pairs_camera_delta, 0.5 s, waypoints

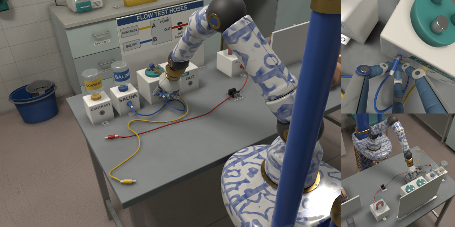R -22 -80 1296, -20 42 88, 88 -31 35, 5, tips 0 -23 145, 6 1 148, -3 1 146. Base. Camera 720, -6 -82 -57

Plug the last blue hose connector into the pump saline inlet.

position x=-5 y=-6 z=+10 rotation rx=+0.3 ry=+0.0 rz=+0.2 grip=+34 thumb thumb_x=+0 thumb_y=+30 thumb_z=-18 index index_x=-40 index_y=-21 index_z=-43 middle middle_x=+36 middle_y=-20 middle_z=-39 | base forward=+0 left=+0 turn_left=+0.0
